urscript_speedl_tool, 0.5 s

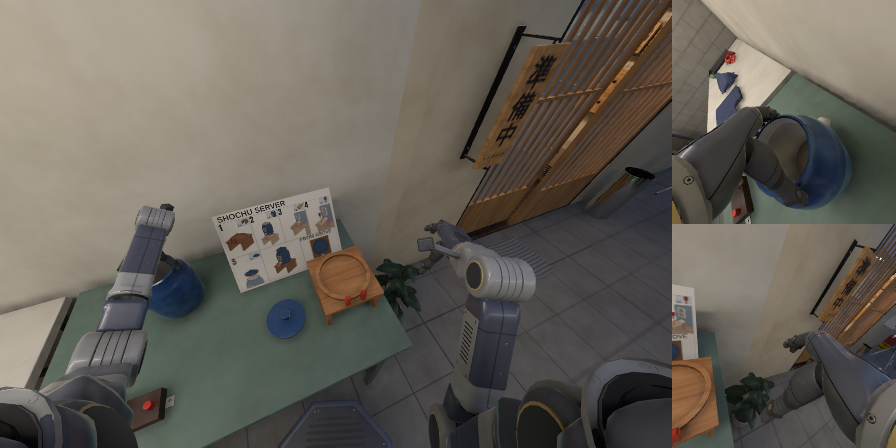R 234 457 351, -17 93 34, 35 -27 90, 96, tips 15 -12 123, 24 105 124, 6 106 125, -10 40 67, -22 39 60. L -559 604 379, 1 100 -3, 99 0 17, 96, tips 15 20 119, 21 -116 119, 4 -114 121, -12 -111 119, -28 -101 104. Base. Camera 787, 0 72 69, 100 0 0

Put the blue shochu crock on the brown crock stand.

speedl(in_tool([-0.001, 0.000, 0.000, 0.00, 0.00, 0.00]), a=5) # right
rq_move(0) # right
set_thumb([0.000, 0.000, 0.000]) # right
set_index([0.000, 0.000, 0.000]) # right
set_middle([0.000, 0.000, 0.000]) # right
set_ring([0.000, 0.000, 0.000]) # right
set_little([0.000, 0.000, 0.000]) # right
speedl(in_tool([-0.001, 0.000, 0.009, 0.00, 0.00, 0.00]), a=5) # left
rq_move(0) # left
set_thumb([0.001, -0.076, 0.009]) # left
set_index([-0.002, 0.052, 0.015]) # left
set_middle([-0.001, 0.031, 0.007]) # left
set_ring([0.000, 0.009, 0.002]) # left
set_little([0.000, -0.006, -0.004]) # left
set_base([0.000, 0.000, 0.000])
